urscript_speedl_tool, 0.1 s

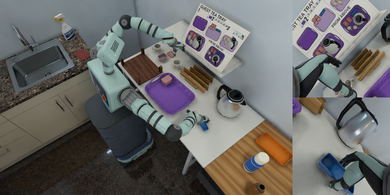R 321 1299 632, 0 100 0, 95 0 31, 50, tips 13 7 105, 18 70 105, 4 70 106. L 166 966 1034, 0 100 0, -83 0 -56, 80, tips 13 7 104, 18 -86 105, 3 -85 105. Base. Camera 1318, -6 83 56, 100 8 0

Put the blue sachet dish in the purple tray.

speedl(in_tool([0.000, 0.000, 0.000, 0.00, 0.00, 0.00]), a=5) # right
rq_move(143) # right
set_thumb([0.000, 0.024, 0.001]) # right
set_index([0.000, 0.027, 0.001]) # right
set_middle([0.000, 0.030, 0.001]) # right
speedl(in_tool([0.000, 0.000, 0.000, 0.00, 0.00, 0.00]), a=5) # left
rq_move(4) # left
set_thumb([0.000, 0.000, 0.000]) # left
set_index([0.000, 0.000, 0.000]) # left
set_middle([0.000, 0.000, 0.000]) # left
set_base([0.000, 0.000, 0.00])
